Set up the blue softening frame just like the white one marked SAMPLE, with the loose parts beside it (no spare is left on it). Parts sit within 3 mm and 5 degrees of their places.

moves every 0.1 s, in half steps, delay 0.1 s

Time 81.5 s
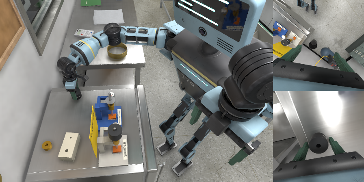C548 R414704426500600499509499400069e469636480 L546598301500600500555500417110e618570311

R500500500500500500460
R500500500500500500460
R500500500500500500490
R500500500500500500490
R500500500500500500490
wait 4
R503474497500498500500
R510448491500494500500
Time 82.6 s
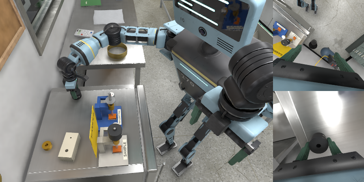C548 R415703426500600500509500400057e469636480 L546598301500600500555500417110e618570311

R528420479498478500500
R546406468500464500500
R556404461500460500500e504456507
R559408456500462500500e504456501
R563418455500458500500e503462495
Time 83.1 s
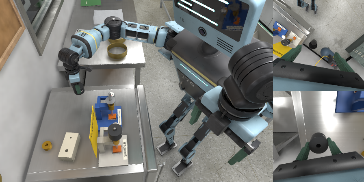C548 R427681418500600500537500407057e470626483 L546598301500600500555500417110e618570311

R566422451500452500500e504466493
R570426452500452500500e501466485
R572424449500454500500e503466481
R572426449500456500500e502470473
R572428449500458500500e502468468
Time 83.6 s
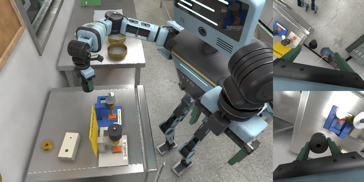C548 R445662406499600500572500431057e470618478 L546598301500600500555500417110e618570311

R570430452500456498500e506462466
R570434450500454500500
R576446448500456500500
R577450446498462500500
R566476457500470500500
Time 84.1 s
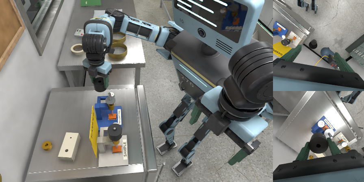C548 R466648392500600500594500465057e472610468 L546597301499600500555500417110e618571311

R544494469500480500500
R523502484500490500500
R507502496500496500500
hold
hold
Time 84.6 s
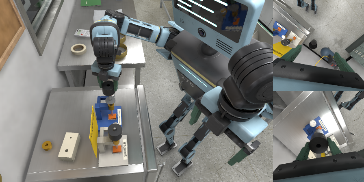C548 R472648388500600500597500475057e472610464 L546598301500600500555500417110e618571311

R500496500
hold
R500498500
R502504501500500498500
R502510501499500496500
R500512502
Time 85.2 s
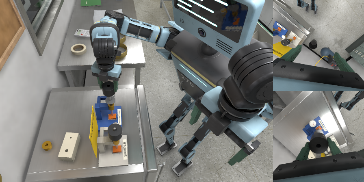C548 R472650388501600500597499474057e472611464 L546598301500600500555500417110e618571311

R500510500
R502510500e500500506
R502514500e499502504
R500528500e497510503
R502544500e495520503
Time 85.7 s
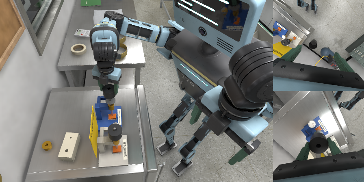C548 R472656388501600500597499474057e471613465 L546598301500600500555500417110e618570311

R502536500e495520503
R502528501e497514503
R502512500e499504504
R502508500e499506502
Re500500500
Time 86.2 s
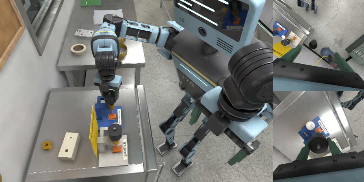C548 R472664388501600499597499474057e470617465 L546598301500600500555500417110e618570311

R500498500
hold
hold
R502502500500500500517
hold
hold
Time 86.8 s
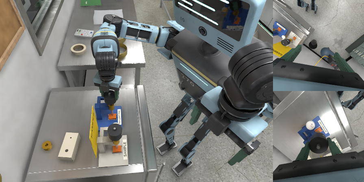C548 R472664388501600499597499474064e470617465 L546598301500600500555500417110e618570311

hold
hold
hold
R500472502
R504446501500500500536
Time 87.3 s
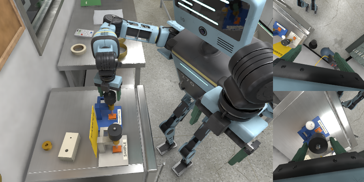C548 R472662388501600499597499474074e470616465 L546598301500600500555500417110e618570311

R525434502
R555440505e510466498
R578446507e513460501
R586454507e512464499
R574466506e509474496
